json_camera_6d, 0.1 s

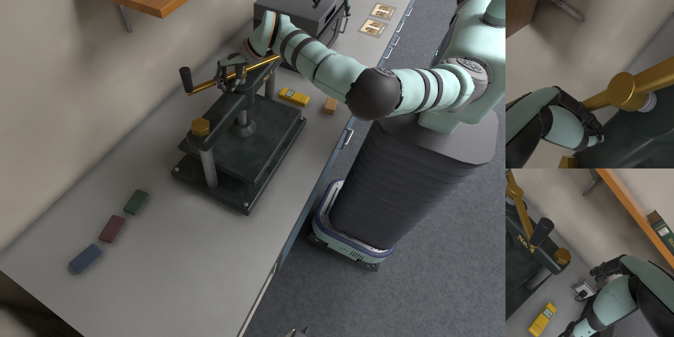R 227 -461 846, 0 56 83, -87 -40 28, 81, tips 13 -10 103, 18 89 104, 3 90 105. L -67 -225 812, -15 72 68, 95 30 -12, 2, tips 13 -31 105, 17 -42 104, 2 -49 106. Camera 894, 0 -57 -82
{"right": {"position": [0.227, -0.461, 0.846], "rotation": [-0.491, 0.721, -0.490, -0.871, -0.404, 0.278], "gripper": 0.081, "thumb": [0.013, -0.010, 0.103], "index": [0.018, 0.089, 0.104], "middle": [0.003, 0.090, 0.105]}, "left": {"position": [-0.067, -0.225, 0.812], "rotation": [0.292, -0.625, 0.724, 0.945, 0.304, -0.119], "gripper": 0.002, "thumb": [0.013, -0.031, 0.105], "index": [0.017, -0.042, 0.104], "middle": [0.002, -0.049, 0.106]}}

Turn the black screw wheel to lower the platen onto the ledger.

{"right": {"position": [0.230, -0.467, 0.849], "rotation": [-0.491, 0.718, -0.493, -0.871, -0.404, 0.279], "gripper": 0.081, "thumb": [0.013, -0.010, 0.103], "index": [0.018, 0.089, 0.104], "middle": [0.003, 0.090, 0.105]}, "left": {"position": [-0.089, -0.255, 0.832], "rotation": [0.288, -0.682, 0.672, 0.925, 0.381, -0.009], "gripper": 0.006, "thumb": [0.013, -0.031, 0.105], "index": [0.018, -0.048, 0.105], "middle": [0.003, -0.048, 0.106]}}
